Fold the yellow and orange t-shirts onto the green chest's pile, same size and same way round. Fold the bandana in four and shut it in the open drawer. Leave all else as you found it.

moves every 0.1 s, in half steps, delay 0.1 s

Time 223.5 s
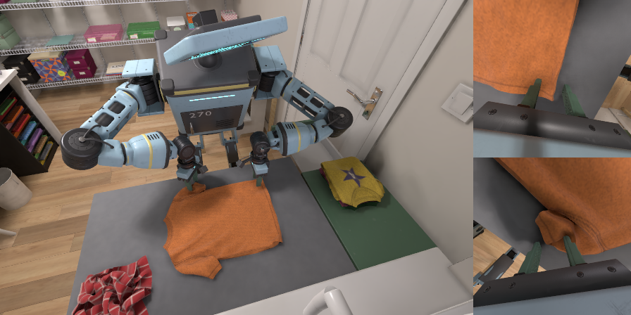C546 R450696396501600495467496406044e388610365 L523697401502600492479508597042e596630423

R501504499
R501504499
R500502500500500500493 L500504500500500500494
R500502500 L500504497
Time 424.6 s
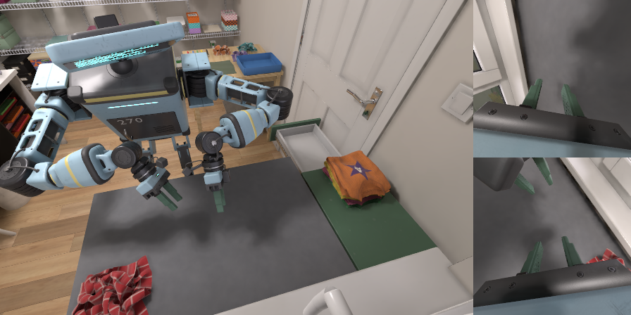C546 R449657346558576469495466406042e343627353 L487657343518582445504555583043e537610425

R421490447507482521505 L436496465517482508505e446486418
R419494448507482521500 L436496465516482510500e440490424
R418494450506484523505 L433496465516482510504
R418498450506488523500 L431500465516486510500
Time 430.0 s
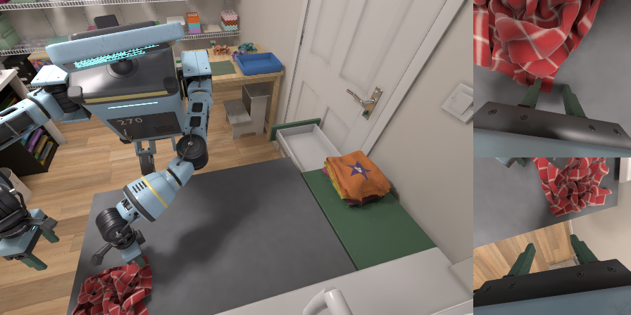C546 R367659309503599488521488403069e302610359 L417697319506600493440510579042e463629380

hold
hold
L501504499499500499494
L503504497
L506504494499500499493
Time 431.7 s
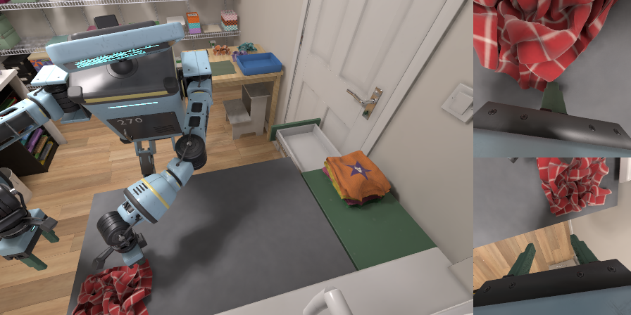C546 R367659309503599488521488403069e302610359 L420697316506600493440510579000e462629380

hold
hold
L501504499
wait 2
L503494497501500501510
L504484493504498504519
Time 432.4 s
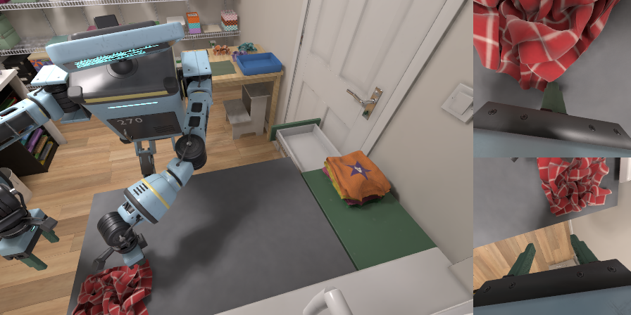C546 R367659309503599488521488403069e302610359 L420697316506600493440510579000e462629380

L507480490507498504500
L508482489507500504511
L511486486506500506500
L514490486506500506500
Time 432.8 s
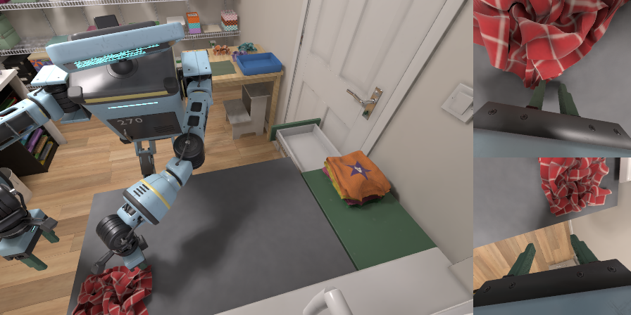C546 R367659309503599489521488403069e302610359 L422693313502600497439504579030e459627380

L510496490
hold
L500500500
hold
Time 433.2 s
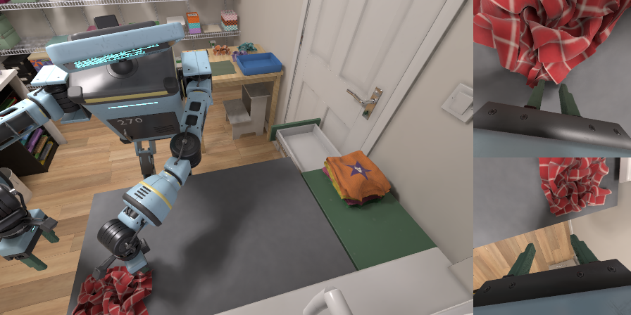C546 R367659309503599489521488403069e302610359 L423693312500600500439501579030e458626380

hold
L503484503496506496500
L506470506490514493500
L509474511483520492500
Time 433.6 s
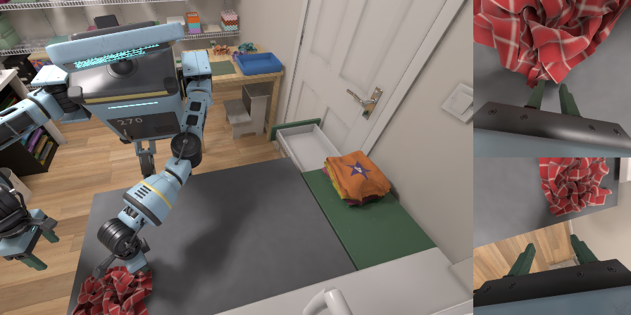C546 R367659309503599489521488403069e302610359 L424692312502600498441502580030e460626380

L510488516482522490503
L511494517482522490500
L510496518479522490503e554490505
L510498518479524490500
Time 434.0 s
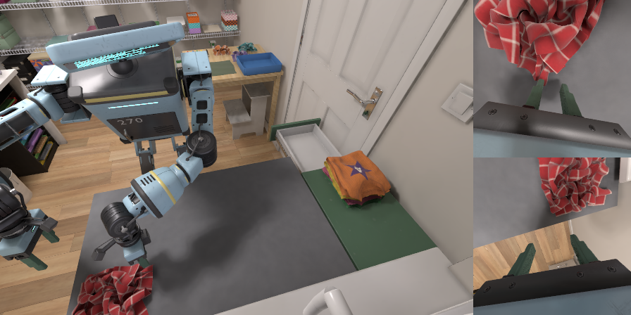C546 R367659309503599489521488403069e302610359 L426687315508598482456520588033e476624380

L509498517479524490500
L507498513479522493500
L506498508477522494500
L506502506477522494500
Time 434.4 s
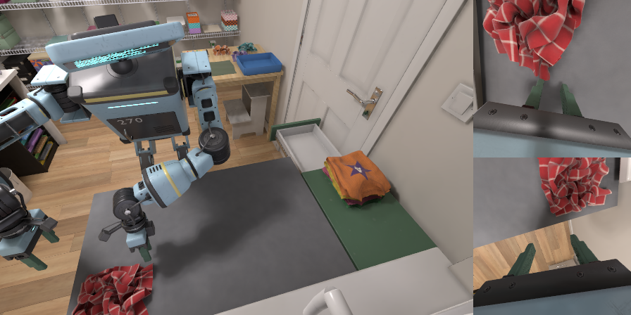C546 R367659309503599489521488403069e302610359 L427687318510594467472535589033e483623382

L504504504476522496503
L503506503476520496500
L501508501476520496500
L500512500475522497500
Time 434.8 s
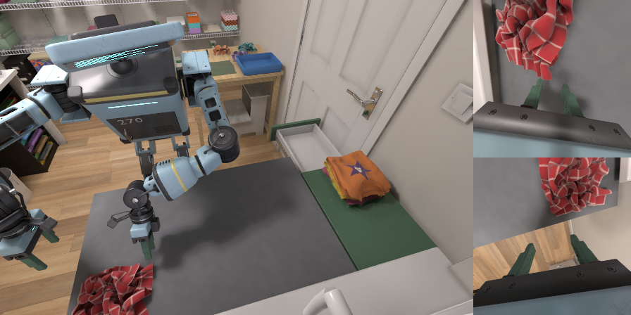C546 R367659309503599489521488403069e302610359 L428687319507586449487551585036e490623384

L500510500477520497500e521506510
L500506500487512499500
hold
L500502500
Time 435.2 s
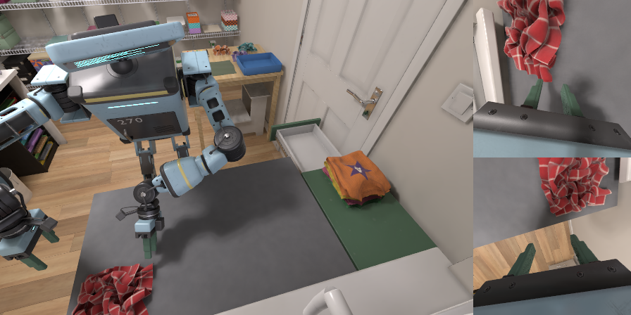C546 R367659309503599488521488403069e302610359 L428689319500577436500564577036e494625386

L500502500500500500500
hold
L500500500500498500500
L501496499507488501500
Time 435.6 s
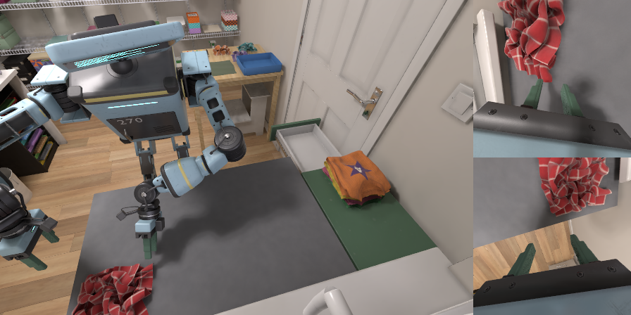C546 R367659309503599489521488403069e302610359 L428689319500577436500564577036e494625386

L503492497516476504500
L503488497520470506500
L501490499521470504500
L503492497521470504500
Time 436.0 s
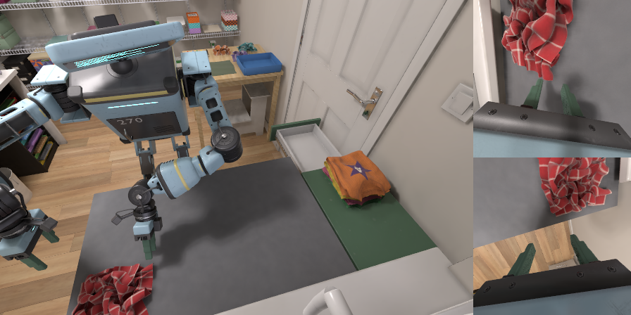C546 R367659309503599489521488403069e302610359 L429688319507582444487557581036e491624385

L501494496520470506500
L503496494520470506500
L501498496520472506500
L501498496518472507500
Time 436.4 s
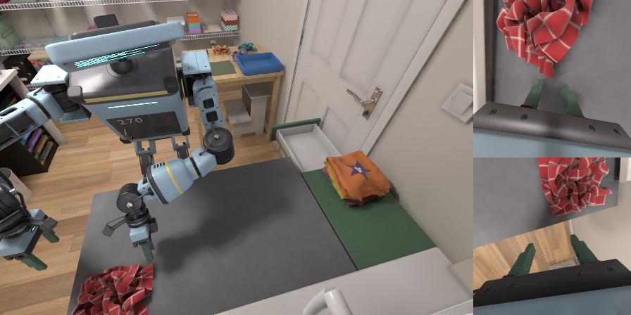C546 R367659309503599489521488403069e302610359 L429687318515590460466543584036e484624382

L500500494518472510503
L499502493517470511500e475498494
L499502493516470513500
L500500492514472514500
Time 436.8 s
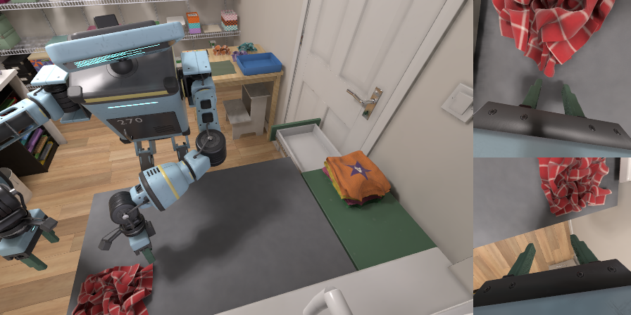C546 R367659309503599489521488403069e302610359 L429687317515596476446528579039e478624381

L499502490514472514500
L500502489514470514500
L499502487514470514500
L499504487514472514500
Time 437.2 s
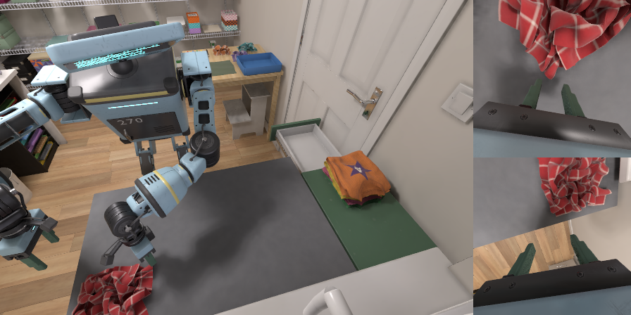C546 R367659309503599488521488403069e302610359 L429687315508599489427513567039e473625380

L497504489514474514500
L500502492509484508500
L500502497503494503500
hold
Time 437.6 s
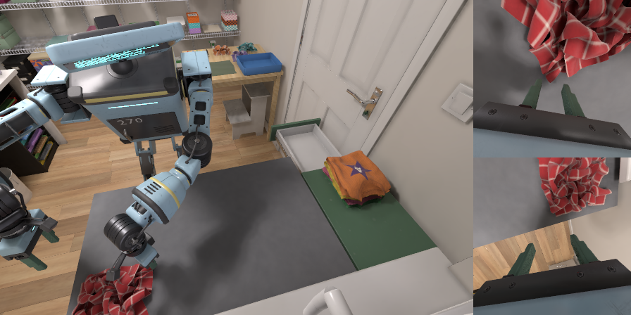C546 R367659309503599489521488403069e302610359 L429688313500600500416500554039e466626380

L500500500
L501502499
L501512499
L500522500
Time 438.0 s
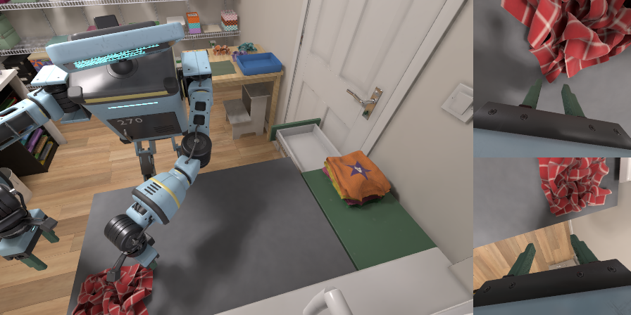C546 R367659309503599489521488403069e302610359 L429689313500600500415500553039e466626380

L499528499
L500528497
L500528497
L500526497
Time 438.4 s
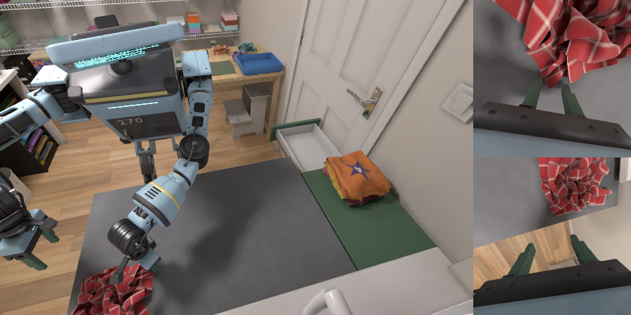C546 R367659309503599489521488403069e302610359 L429694312500600500416500554039e464628380

L499516499
hold
hold
L500500500500500500491
hold
